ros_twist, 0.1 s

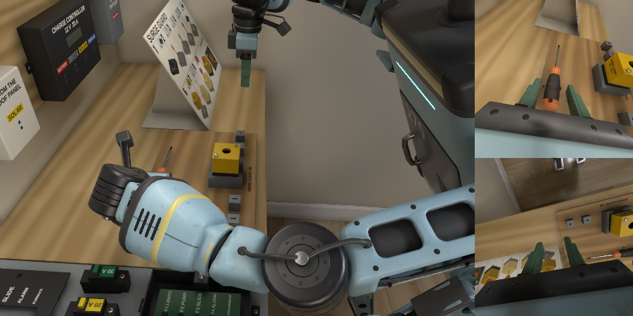R 446 -280 174, 0 0 -100, 5 100 0, 40. L 641 -13 60, -4 -80 -60, -100 5 -1, 50. Base. Camera 468 561 578, -1 -79 -62, -100 -1 2

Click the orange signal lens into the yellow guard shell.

right_twist: {linear: {x: 0.000, y: 0.000, z: 0.000}, angular: {x: 0.00, y: 0.00, z: 0.00}}
right_gripper: {position: 0.040}
left_twist: {linear: {x: -0.004, y: -0.014, z: -0.072}, angular: {x: -0.04, y: 0.08, z: 0.00}}
left_gripper: {position: 0.050}
cmd_vel: {linear: {x: 0.000, y: 0.000}, angular: {z: 0.00}}
